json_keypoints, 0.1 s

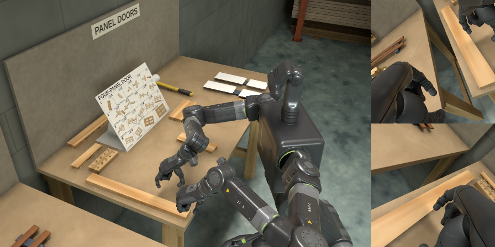R 467 56 84, 2 11 -99, 100 -2 1, 42, tips 15 9 118, 15 88 124, 7 44 74, -10 40 66, -22 39 59. L 404 246 152, 0 -1 -100, -94 34 0, 14, tips 15 -26 125, 15 -68 125, 6 -44 74, -10 -40 66, -21 -39 60. Base. Camera 482 1101 1100, -6 -82 -57, -100 7 1
{"right": {"points": [464.7, 43.3, 203.0, 435.5, 57.0, 83.3, 497.7, 55.4, 84.1], "thumb": [15.3, 8.7, 118.3], "index": [14.9, 87.9, 123.8], "middle": [6.6, 43.9, 74.1], "ring": [-9.6, 39.8, 66.3], "little": [-21.6, 39.4, 59.5]}, "left": {"points": [404.6, 247.7, 271.6, 388.0, 252.4, 151.6, 420.3, 240.5, 151.6], "thumb": [15.2, -26.3, 124.5], "index": [15.4, -67.5, 125.2], "middle": [6.4, -43.8, 74.1], "ring": [-9.9, -40.2, 66.0], "little": [-21.5, -39.2, 59.8]}, "base": [0.0, 0.0, 0.000]}

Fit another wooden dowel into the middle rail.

{"right": {"points": [501.3, 18.2, 210.3, 478.7, 12.5, 90.1, 527.1, 11.8, 90.8], "thumb": [16.3, 18.7, 106.3], "index": [15.9, 76.9, 107.8], "middle": [6.6, 44.1, 73.7], "ring": [-9.6, 39.8, 66.4], "little": [-21.3, 39.5, 58.9]}, "left": {"points": [404.5, 248.3, 271.5, 387.7, 252.8, 151.5, 420.3, 240.9, 151.5], "thumb": [15.1, -26.4, 124.5], "index": [15.3, -67.8, 125.6], "middle": [6.3, -43.2, 73.9], "ring": [-9.7, -40.3, 65.6], "little": [-21.2, -39.1, 60.5]}, "base": [-0.1, -0.1, 0.000]}
